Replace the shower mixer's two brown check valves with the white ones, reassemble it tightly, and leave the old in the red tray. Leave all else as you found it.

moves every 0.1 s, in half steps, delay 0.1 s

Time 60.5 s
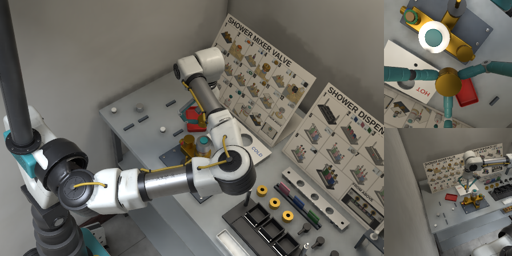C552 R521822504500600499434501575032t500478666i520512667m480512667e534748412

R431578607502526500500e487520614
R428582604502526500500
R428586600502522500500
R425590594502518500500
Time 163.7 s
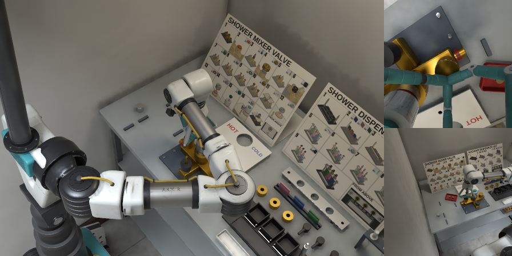C552 R515840500500600501536499593000t500495665i504501666m496502666e538774411

R461512476
R457512495
R458512513
R468512528
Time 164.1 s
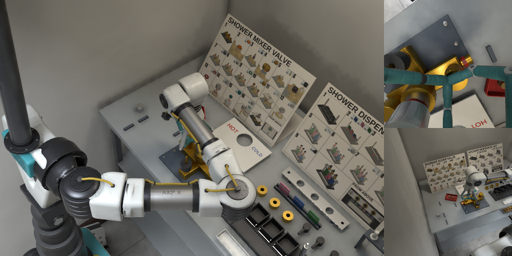C552 R511840497500600501537499593000t500495665i504501666m496502666e538774409

R482512538
R501512538
R518512533
R530510519
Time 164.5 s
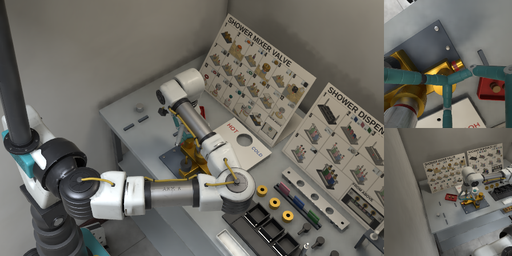C552 R509840501500600501536499593000t500495665i504501666m496501666e538774414

R537510504
R534510484
R527510469
R509512460
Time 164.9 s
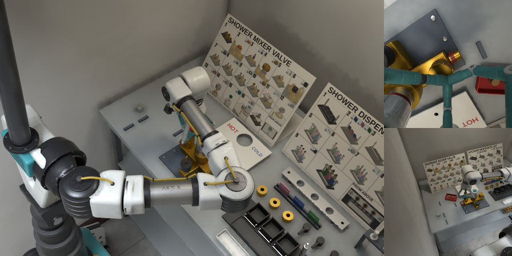C552 R514840502500600501536499593000t500495665i504501666m496502666e538775413

R491512457
R474512464
R461512476
R457512495t500513492
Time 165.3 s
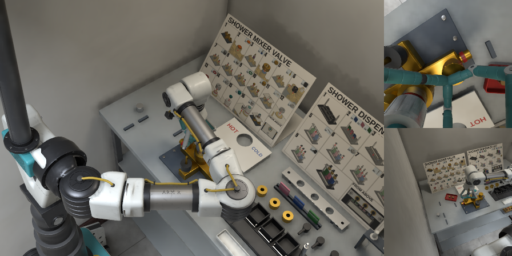C552 R513840497500600501537499593000t500496665i504502666m496502666e538775408

R458512513
R468512528
R482512538
R501512538
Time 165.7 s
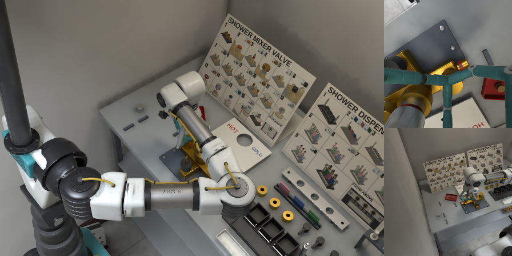C552 R509840498500600501537499593000t500495665i504501666m496502666e538775411

R516512534
R530512519
R537510502
R533510482
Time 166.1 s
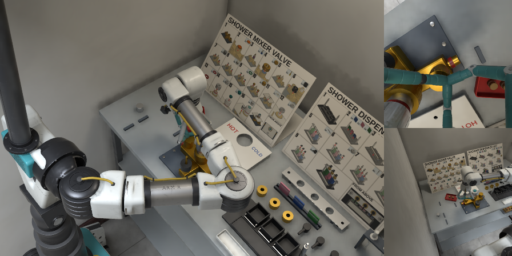C552 R511840503500600501536499593000t500495665i504501666m496501666e537775416

R527512467
R509512460
R493512457
R474512466
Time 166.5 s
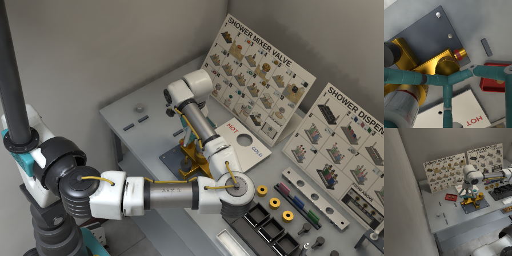C552 R515841499500600501536499593000t500496665i504502666m496502666e538776410

R461512476
R457512495
R458512513
R468512528
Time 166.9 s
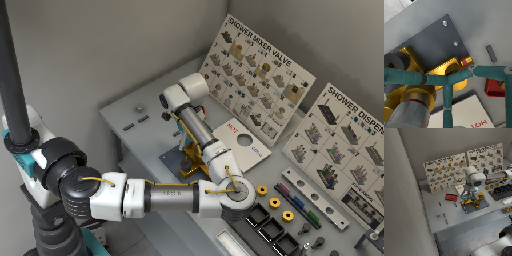C552 R511841497500600501537499593000t500495665i504501666m496502666e538776409

R482512538
R501512538
R516512534
R530512519
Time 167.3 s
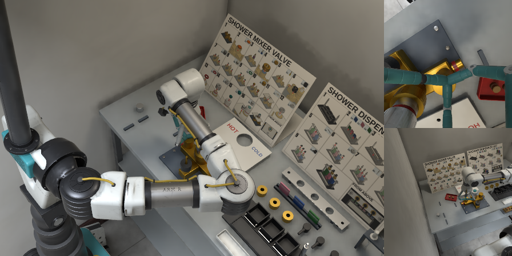C552 R509841501500600501536499593000t500495665i504501666m496501666e538776414

R537510502
R533510482
R527512467
R509512458
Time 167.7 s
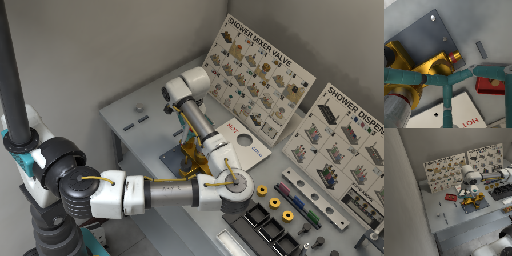C552 R514841502500600501536499593000t500495665i504501666m496502666e538776413

R493512457
R474512466
R463512476
R467512485
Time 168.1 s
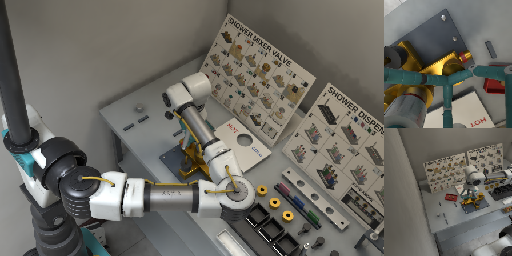C552 R513841497500600501537499593000t500496665i504502666m496502666e538777408

hold
hold
hold
hold
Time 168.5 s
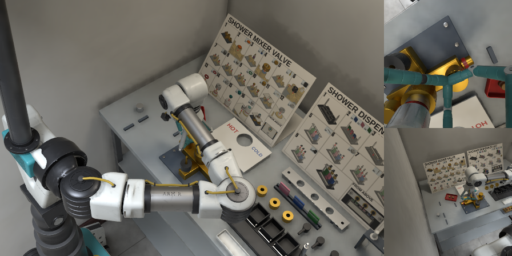C552 R511841496500600501537499593000t500496665i504502666m496502666e538777408

hold
R484512503
R476512512
R474512525
